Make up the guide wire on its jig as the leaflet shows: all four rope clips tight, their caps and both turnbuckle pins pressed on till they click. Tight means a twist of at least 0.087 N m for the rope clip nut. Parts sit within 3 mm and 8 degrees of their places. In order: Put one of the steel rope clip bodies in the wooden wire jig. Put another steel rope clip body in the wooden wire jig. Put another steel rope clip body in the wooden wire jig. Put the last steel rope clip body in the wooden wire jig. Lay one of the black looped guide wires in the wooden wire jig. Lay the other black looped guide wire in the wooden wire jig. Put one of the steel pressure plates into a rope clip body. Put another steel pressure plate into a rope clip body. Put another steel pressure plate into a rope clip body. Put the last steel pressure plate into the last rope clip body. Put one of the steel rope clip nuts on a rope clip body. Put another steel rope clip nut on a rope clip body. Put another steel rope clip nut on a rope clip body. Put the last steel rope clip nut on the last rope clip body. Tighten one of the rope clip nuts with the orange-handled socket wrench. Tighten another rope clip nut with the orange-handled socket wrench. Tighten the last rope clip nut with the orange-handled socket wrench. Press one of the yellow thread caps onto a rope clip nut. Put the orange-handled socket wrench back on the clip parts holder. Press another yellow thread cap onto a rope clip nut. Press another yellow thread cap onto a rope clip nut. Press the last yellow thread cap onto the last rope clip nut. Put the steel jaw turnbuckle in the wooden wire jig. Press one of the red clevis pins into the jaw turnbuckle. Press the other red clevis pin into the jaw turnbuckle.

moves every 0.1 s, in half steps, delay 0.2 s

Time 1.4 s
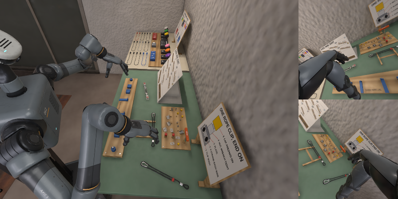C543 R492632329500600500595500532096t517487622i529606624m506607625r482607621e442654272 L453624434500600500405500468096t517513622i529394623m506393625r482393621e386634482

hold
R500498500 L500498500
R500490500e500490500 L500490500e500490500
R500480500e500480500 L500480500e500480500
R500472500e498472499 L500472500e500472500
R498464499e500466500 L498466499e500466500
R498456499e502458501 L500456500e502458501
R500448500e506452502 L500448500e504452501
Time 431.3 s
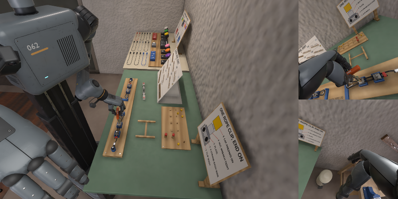C543 R458566273500600500588500452096t517487622i529606623m506607625r482607621e382589272 L456663392500600499401500484009t516467623i524442625m506442624r487458557e397608472

L502502501500538500500
L502502501500538500500
L500502500500538500500
L500502500500538500500
L500502500500536500500
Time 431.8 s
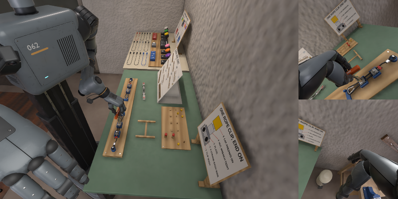C543 R458566274500600500588500452096t517487622i529606623m506607625r482607621e382589272 L456663392500600500402500518009t516467623i524443624m506441624r486457556e406604483

L502502501500536500500
L502500501500538500500
L500502500500538500500
L500502500500536500500
L500500500500528500500
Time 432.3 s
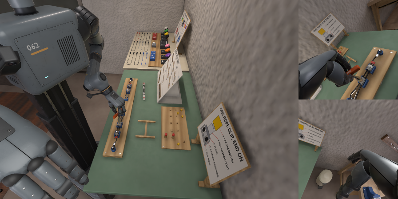C543 R458566274500600500588500452096t517487622i529606623m506607625r482607621e382589272 L456663392500600500412501548009t516467623i524443624m506441624r486457556e414599490

L502500501500518500500
L500500500500514500500
L500502500500512500500
L500500500500512500500
L500500500500512500500
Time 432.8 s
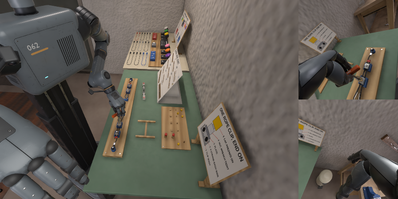C543 R458566274500600500588500452096t517487622i529606623m506607625r482607621e382589272 L456663392500600500425500566009t516467623i524443624m506441624r486457556e423594494

L500500500500498500500
hold
hold
hold
hold
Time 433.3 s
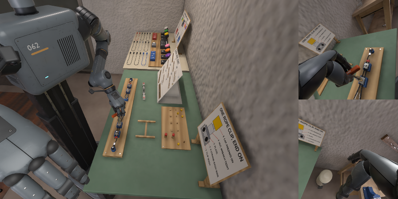C543 R458566274500600500588500452096t517487622i529606623m506607625r482607621e382589272 L456663392500600500426500567009t516467623i524443624m506441624r486457556e424594495

L502500501500498500500
L498500499500492500500
L496502499500486500500
L493502500500484500500
L493502500500484500500
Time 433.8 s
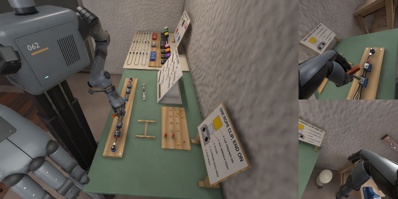C543 R459566274500600500588500452096t517487622i529606623m506607625r482607621e382589272 L456663392500600500423500564009t516467623i524443624m506441624r486457556e423594495

L496508499
L498510499
L499514502
L501500503
L501498503t504480493i499511496
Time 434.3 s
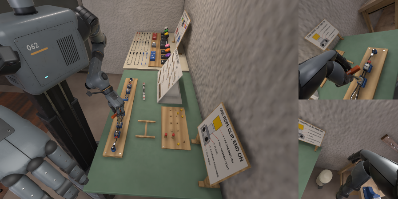C543 R458566274500600500588500452096t517487622i529606623m506607625r482607621e382589272 L455664392501600499418501557009t516467623i524443624m506442624r486457556e418596492

hold
hold
hold
hold
L499496502
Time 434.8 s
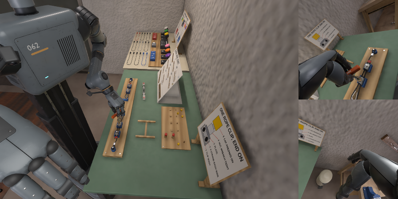C543 R458566274500600500588500452096t517487622i529606623m506607625r482607621e382589272 L455663392500600500418500557009t517467623i524442625m506441624r486457556e418596493

L500490500
L500488500
L500488500500492500500
L498492499500452500500
L498496499500412500500e391552419
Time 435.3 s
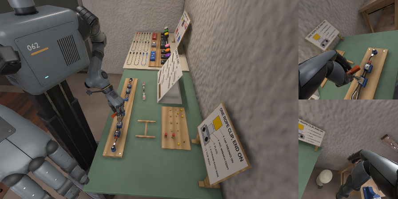C543 R459566274500600500588500452096t517487622i529606623m506607625r482607621e382589272 L455661392500600500417500556009t517467623i524442625m506441624r486457556e417596493

L496498499501392498500
L497498498501396498500
L498498499501434498500
hold
L503502502500496500500
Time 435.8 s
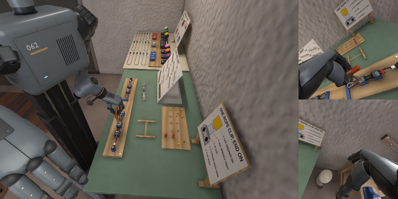C543 R458567273500600500588500452096t517487622i529606623m506607625r482607621e382589272 L454661392500600500402500479009t517467623i524442625m506441624r486457556e392607469

hold
hold
L501502498500504500500
L506504499500508500500
L506506502e514502512
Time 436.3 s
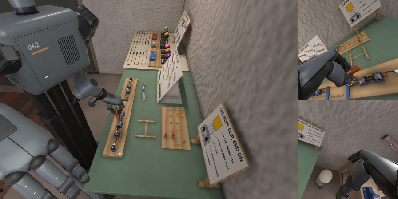C543 R458566274500600500588500452096t517487622i529606623m506607625r482607621e382589272 L455661392500600500402500479009t517467623i524442625m506441624r486457556e392607468

L503506502
L502504501
L500504500
hold
L498502499
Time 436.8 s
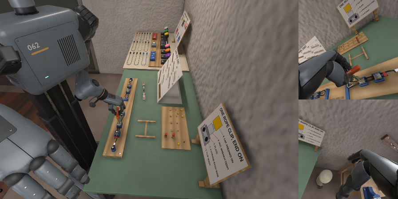C543 R459566274500600500588500452096t517487622i529606623m506607625r482607621e382589272 L456663392500600500402500481009t517467623i524442625m506441624r486457556e393608469

hold
L500502500
L499502502
L500504500
L500504500
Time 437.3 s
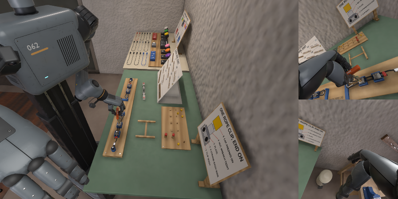C543 R458566274500600500588500452096t517487622i529606623m506607625r482607621e382589272 L456663392500600500402500481009t517467623i524442625m506441624r486457556e393608469

L500506500
L500500500
hold
hold
hold
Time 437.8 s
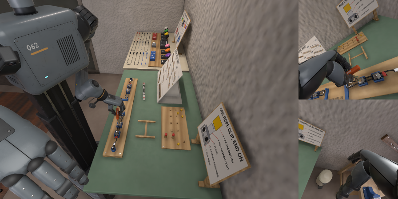C543 R458567273500600500588500452096t517487622i529606623m506607625r482607621e382589272 L456664392500600500402500481009t517467623i524442625m506441624r486457556e393608469

L499500502
hold
L500500500500510500500
L500502500500524500500
L502502501500534500500
L501502503500536500500
L500502500500538500500
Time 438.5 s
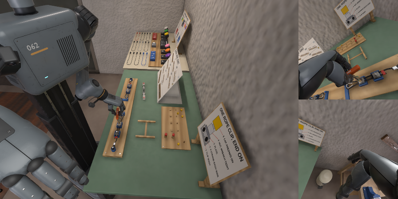C543 R458566273500600500588500452096t517487622i529606623m506607625r482607621e382589272 L456664392501600500400500493009t517467623i524442625m506441624r486457556e397606474

L500502500500538500500
L500502500500538500500
L502500501500536500500t502481493
L502502501500536500500
L502502501500538500500
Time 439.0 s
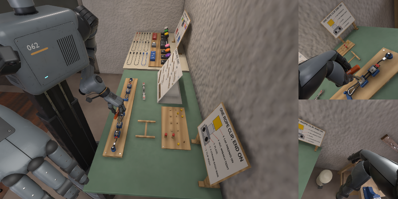C543 R458566273500600500588500452096t517487622i529606623m506607625r482607621e382589272 L455664392501600500404501528009t517467623i524442625m506441624r486457556e406601485

L500500500500538500500
L500500500500538500500
L502502501500532500500
L503500499500520500500
L500500500499514502500
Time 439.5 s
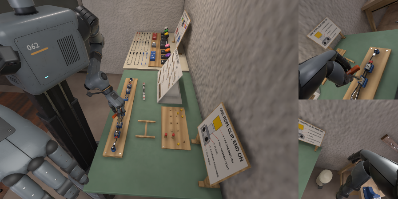C543 R458566274500600500588500452096t517487622i529606623m506607625r482607621e382589272 L455664392501600500419501559009t516467623i524442625m506441624r486457556e418596493

L500500500500512500500
L500500500500512500500
L500500500500512500500
L502500501500510500500
hold
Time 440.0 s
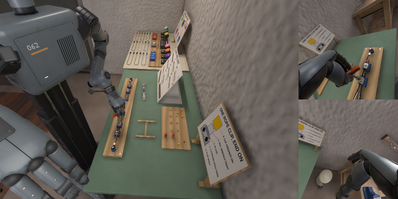C543 R458566274500600500588500452096t517487622i529606623m506607625r482607621e382589272 L455664392500600500428501569009t516467623i524442625m506441624r486457556e423593495

L500500500
hold
hold
hold
hold
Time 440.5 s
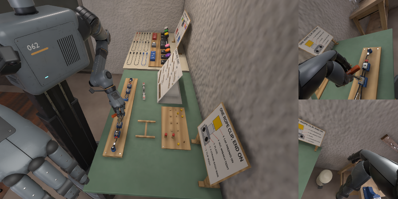C543 R458566274500600500588500452096t517487622i529606623m506607625r482607621e382589272 L455664392500600499430501571009t516467623i524442625m506441624r486457556e424593496

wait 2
L497500501500494500500
L494500501500486500500
L494500501500482500500
L493502500501484498500
L496504499501490498500
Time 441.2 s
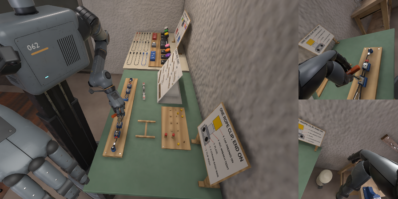C543 R459566274500600500588500452096t517487622i529606623m506607625r482607621e382589272 L455664392500600499426501568009t516467623i524442625m506441624r486457556e422594495

L497508501500496500500
L502510501
L502508501
L500504500
hold
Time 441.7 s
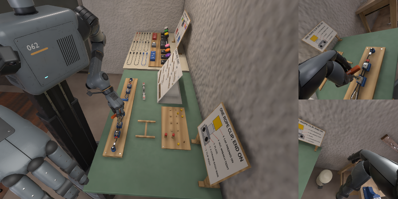C543 R458566274500600500588500452096t517487622i529606623m506607625r482607621e382589272 L454665392501600500421501562009t516467623i524442625m506441624r486457556e417596493

hold
hold
L500502500500516500500
L500504500500538500500
L499504502502564501500
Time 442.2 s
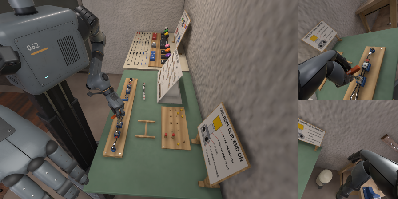C543 R458566273500600500588500452096t517487622i529606623m506607625r482607621e382589272 L454666392501600499422501563009t516467623i524442625m506441624r486457556e419595494

L499502502502584501500e645440525
L500502500501590503500
L502502501501588503500
L501500503502586501500
L499500504502584501500e617440463
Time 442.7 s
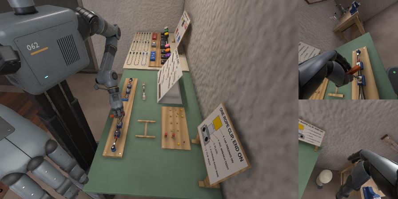C543 R458566274500600500588500452096t517487622i529606623m506607625r482607621e382589272 L454666392501600500478501598009t516467623i524442625m506441624r486457556e453581497

L501502503502580501500e594456457
L501500503502578501500e584466451
L499500502502580501500e583470442
L499500502501582503500
L499500502503580502500e568488432
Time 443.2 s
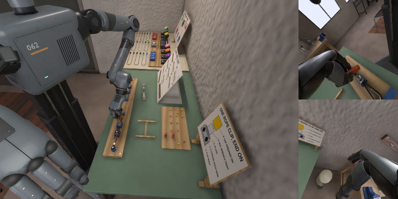C543 R458567274500600500588500452096t517487622i529606623m506607625r482607621e382589272 L454666393502600499551500586009t516467623i524442625m506441624r486457556e478569485

L499500502503578502500
L499500502503580502500
L499500502502586501500
L499500502503592499500
L500500500503594499500
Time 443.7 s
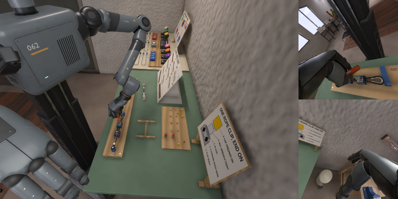C543 R458566273500600500588500452096t517487622i529606623m506607625r482607621e382589272 L454667393501600499596500529009t516467623i524442625m506441624r486457556e492569468

L501498498503570499500
L501498498503532499500
hold
L499500502500502500500
L499500502
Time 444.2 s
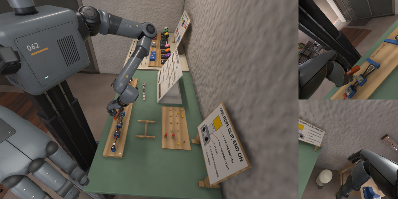C543 R458567273500600500588500452096t517487622i529606623m506607625r482607621e382589272 L454666393501600500596499473009t516467623i524442625m506441624r486457556e497572455

hold
Lt503483495i499511496m500507498
L500500500500490500500t501492498i500505498m500503499
L500500500500478500500t500501500i500499500m500500499
L499500502500476500500m500499500
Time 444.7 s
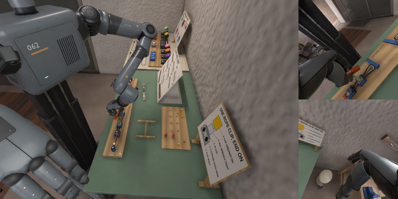C543 R458567273500600500588500452096t517487622i529606623m506607625r482607621e382589272 L454667393500600499596499473009t516467623i524442625m506441624r486457556e497572456

L499500502500484500500t500501500i500498500m500498500
L500500500500490500500t500501500i500498500m500498500
L498498499500490500500t500503500i500496500m500496500
L498478499500486500500t500508500i501490500m500491500r500502504
L500454500498482499500t501506500r500503506
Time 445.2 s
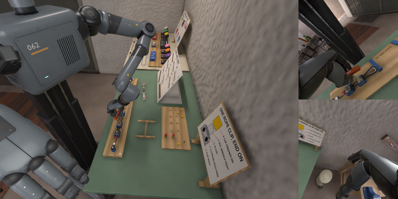C543 R458566274500600500588500452096t517487622i529606623m506607625r482607621e382589272 L454666394500600500599500488014t516470624i525440625m506439624r486457556e496572459

L499458502498454499500r500502507
L497484501500420500500i500498500r500500506
L499498502499426502500r500500504
L499500502499456502500r500500503
L500500500499474502500
